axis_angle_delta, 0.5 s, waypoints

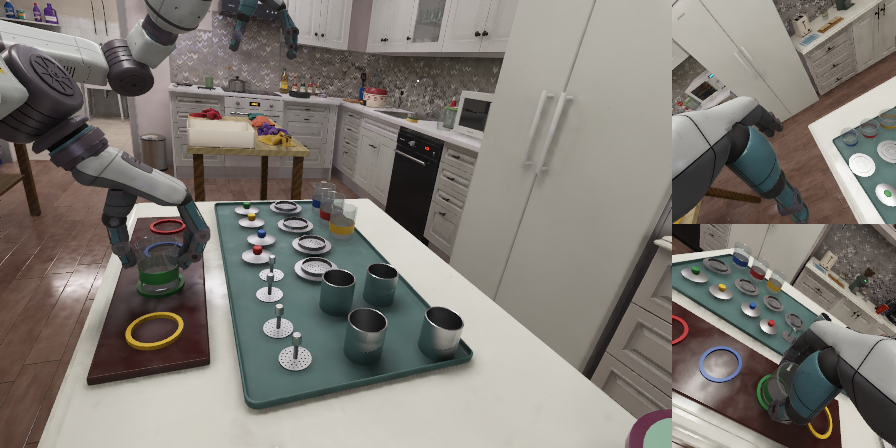R 571 -256 68, 0 0 -100, 100 -4 0, 55, tips 21 19 153, 30 94 155, 6 94 155. L 818 189 384, 0 0 -100, -100 0 0, 119, tips 22 14 152, 30 -130 154, 6 -130 154. Camera 607 -798 353, 39 83 -39, 92 -38 11

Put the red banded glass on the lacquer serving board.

right position: 0.6 0.3 5.0; gripper: 7.3; thumb: 0.0 -0.6 0.0; index: 0.0 1.0 0.0; middle: 0.0 1.0 0.0
left position: 0.0 0.0 0.0
